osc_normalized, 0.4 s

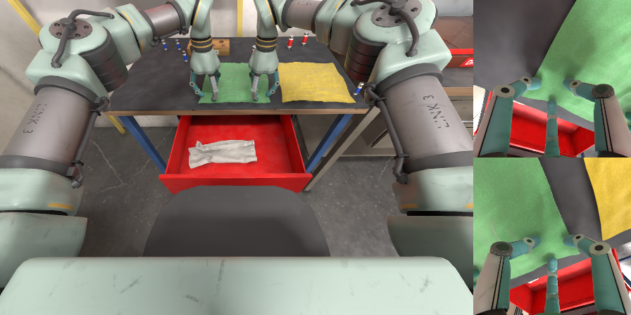R 644 -93 819, 0 0 -100, -87 -50 0, 42, tips 0 -29 147, 25 15 147, -25 14 147. L 644 92 819, 0 0 -100, 87 -50 0, 41, tips 0 29 146, 25 -14 146, -25 -15 146. Base. Head 0 55. Camera 107 -8 1185, 56 0 -83, 0 -100 -1

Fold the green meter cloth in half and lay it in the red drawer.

[0.001, 0.003, -0.027, 0.000, 0.000, 0.000, 0.41, 0.000, 0.000, 0.000, 0.000, 0.000, 0.000, 0.000, 0.000, 0.000, 0.004, 0.003, -0.011, 0.000, 0.000, 0.000, 0.41, 0.000, 0.000, 0.000, 0.000, 0.000, 0.000, 0.000, 0.000, 0.000, 0.000, 0.000, 0.000, 0.000, 0.000]
